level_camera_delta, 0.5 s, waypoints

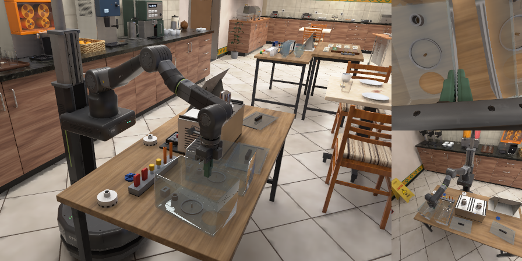R 66 594 921, 0 100 0, 57 0 82, 3. Base. Camera 714, 2 42 91, 100 -4 0

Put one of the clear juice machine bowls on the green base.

R502359517500500500497 B500500500
